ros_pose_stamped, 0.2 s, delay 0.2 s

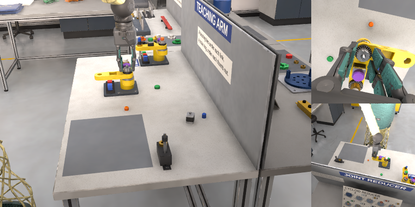R 725 65 163, 1 0 -100, -100 8 -1, 34. Base. Camera 699 -1199 652, 9 88 -47, 99 -12 -2
pose: {position: {x: 0.7248, y: 0.0649, z: 0.1634}, orientation: {x: -0.678, y: 0.735, z: -0.001, w: 0.002}}
gripper: {position: 0.0339}
base: {forward: 0.0000, left: 0.0000, turn_left: 0.000}

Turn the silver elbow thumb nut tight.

pose: {position: {x: 0.7254, y: 0.0624, z: 0.1626}, orientation: {x: -0.894, y: 0.449, z: -0.001, w: 0.002}}
base: {forward: 0.0002, left: 0.0000, turn_left: 0.000}
